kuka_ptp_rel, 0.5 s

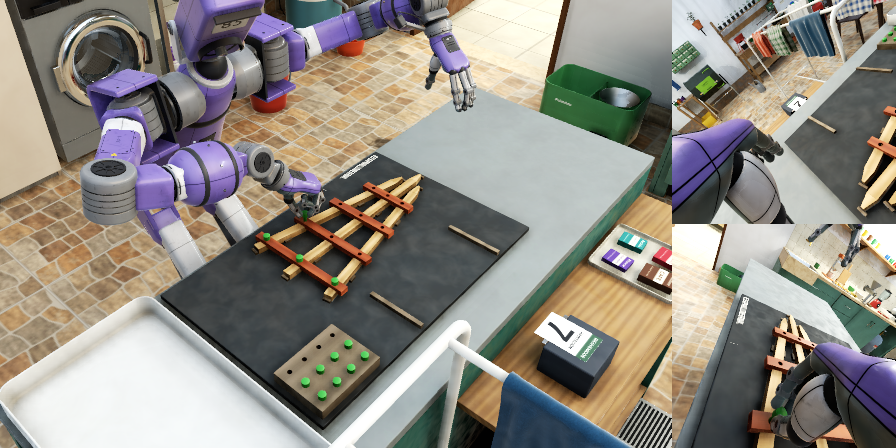R joints 135 45 -107 134 75 -41 28, 384 1 63, -1 6 -100, 37 93 5, 6, tips 15 37 124, 24 57 125, 6 58 125, -10 43 56. L joints 122 85 -59 106 94 -83 8, 472 387 229, 0 0 -100, -97 25 0, 96, tips 15 12 123, 21 -106 124, 4 -106 125, -13 -107 122. Torso joints 341. Base. Camera 1214 -783 1007, -52 55 -65, 73 68 0

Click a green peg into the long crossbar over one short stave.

R: PTP_REL {A1 -3.01, A2 -0.27, A3 -0.99, A4 -0.46, A5 -4.30, A6 0.74, A7 1.03}
R: GRIP(0.0)
R: SET_thumb({thumb_x 0.0, thumb_y 2.8, thumb_z -1.0})
R: SET_index({index_x -0.6, index_y -2.1, index_z -0.9})
R: SET_middle({middle_x 0.2, middle_y -1.3, middle_z -1.3})
L: PTP_REL {A1 -0.03, A2 -0.12, A3 -0.04, A4 -0.18, A5 -0.05, A6 0.01, A7 -0.07}
